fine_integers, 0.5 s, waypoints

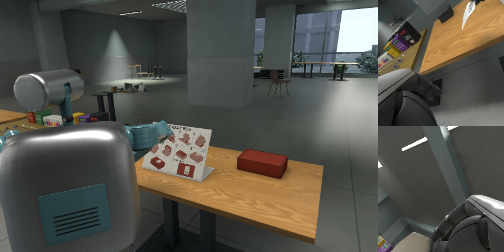R 574 -116 935, 93 13 -35, 35 5 94, 0, tips 14 43 123, 21 51 124, 4 51 125. L 461 192 916, -1 0 -100, -94 34 1, 96, tips 15 9 124, 21 -102 126, 4 -103 125. Base. Camera -823 -86 1451, 89 -35 -29, -37 -93 -3
57417,-11622,93507,13788,15892,10971,0,1400,4265,12349,2141,5116,12428,363,5109,12541,46112,19212,91636,17972,-25731,-71,9600,1512,949,12381,2121,-10165,12558,379,-10343,12540,0,0,0

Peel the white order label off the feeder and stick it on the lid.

57336,-11614,93514,13804,15825,10963,0,1290,5388,11945,1983,4323,12041,439,4606,12170,46063,19198,91639,17970,-25753,-91,9600,1522,951,12425,2122,-10306,12556,417,-10322,12608,-8596,-8000,478
